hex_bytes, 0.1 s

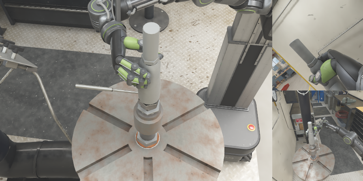R 23 481 395, 90 11 -42, -42 0 -91, 52, tips 16 15 113, 25 84 113, 7 84 115, -11 85 112, -28 82 97. Camera 868, -2 83 56, 100 2 0

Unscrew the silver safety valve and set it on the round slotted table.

8008008008008008004238008008008008008008008008008008008007FE8137FB
